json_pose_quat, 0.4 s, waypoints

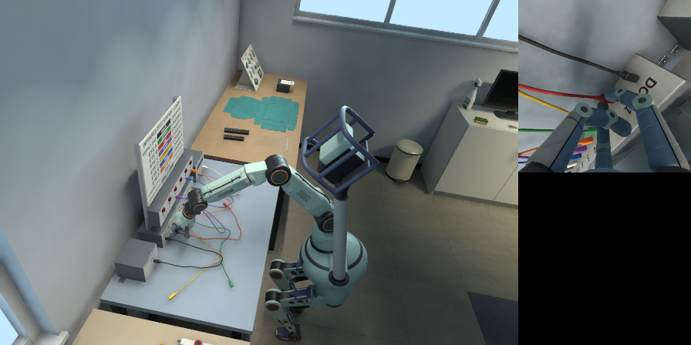R 634 167 41, 41 -4 -91, 91 -9 42, 18, tips 0 27 105, 11 3 144, -12 4 145. Base. Camera 212 1174 1236, 6 -79 -61, -98 -16 10
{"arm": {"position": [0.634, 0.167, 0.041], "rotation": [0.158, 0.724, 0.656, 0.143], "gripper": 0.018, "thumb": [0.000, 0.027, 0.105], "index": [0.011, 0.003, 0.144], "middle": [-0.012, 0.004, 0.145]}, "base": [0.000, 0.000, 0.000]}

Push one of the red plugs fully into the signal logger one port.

{"arm": {"position": [0.642, 0.166, 0.041], "rotation": [0.098, 0.735, 0.642, 0.198], "gripper": 0.003, "index": [-0.001, 0.001, 0.139], "middle": [-0.002, 0.001, 0.140]}, "base": [0.000, 0.000, -0.001]}
